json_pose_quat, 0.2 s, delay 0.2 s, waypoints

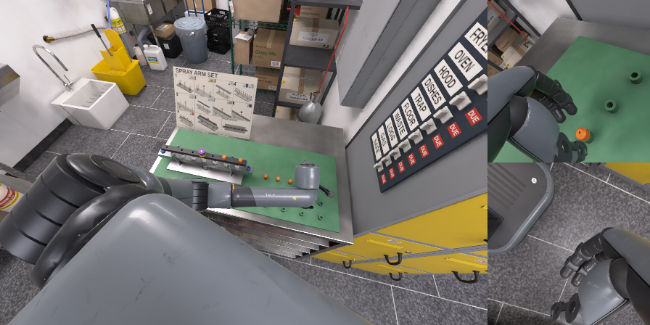R 13 -337 701, -78 0 -62, 62 1 -78, 32, tips 17 23 124, 26 71 125, 6 71 124, -15 71 121. L 537 -16 943, 0 1 -100, -100 0 0, 34, tips 17 -21 123, 26 -72 125, 6 -72 124, -13 -40 67. Base. Head 31 57. Camera 110 35 1618, 46 27 -84, 51 -86 0
{"right": {"position": [0.013, -0.337, 0.701], "rotation": [0.307, -0.635, -0.640, 0.305], "gripper": 0.032, "thumb": [0.017, 0.023, 0.124], "index": [0.026, 0.071, 0.125], "middle": [0.006, 0.071, 0.124], "ring": [-0.015, 0.071, 0.121]}, "left": {"position": [0.537, -0.016, 0.943], "rotation": [0.003, -0.706, 0.709, 0.003], "gripper": 0.034, "thumb": [0.017, -0.021, 0.123], "index": [0.026, -0.072, 0.125], "middle": [0.006, -0.072, 0.124], "ring": [-0.013, -0.040, 0.067]}, "base": [0.000, 0.000, 0.000], "head": [0.533, 1.001]}

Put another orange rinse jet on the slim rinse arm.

{"right": {"rotation": [0.305, -0.634, -0.642, 0.306], "gripper": 0.031, "index": [0.026, 0.071, 0.124], "middle": [0.006, 0.070, 0.125]}, "left": {"position": [0.537, -0.017, 0.919], "rotation": [0.007, -0.706, 0.708, 0.003], "gripper": 0.008, "thumb": [0.017, -0.036, 0.123], "index": [0.025, -0.058, 0.125], "middle": [0.006, -0.061, 0.124]}}
